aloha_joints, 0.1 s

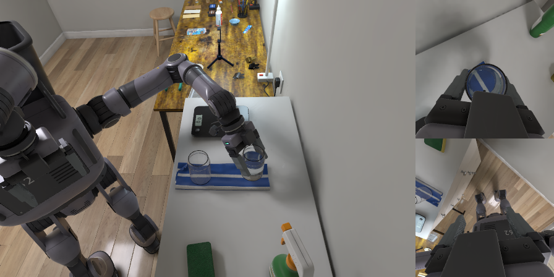R joints 154 -9 -116 59 -20 101 -121, 338 49 1227, 0 0 -100, 0 -100 0, 94. L joints -34 102 44 97 -92 63 -158, 508 492 1034, 59 4 -80, 7 -100 0, 74. Torso joints 328. Camera 776 119 1666, -52 40 -75, 67 74 -6
[-0.602, 1.783, 0.764, 1.691, -1.603, 1.100, -2.762, 0.79, 2.679, -0.154, -2.021, 1.029, -0.354, 1.755, -2.114, 1.00, 0.328]

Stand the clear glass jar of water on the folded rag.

[-0.617, 1.751, 0.741, 1.724, -1.618, 1.066, -2.772, 0.68, 2.681, -0.152, -2.020, 1.033, -0.354, 1.753, -2.114, 1.00, 0.328]
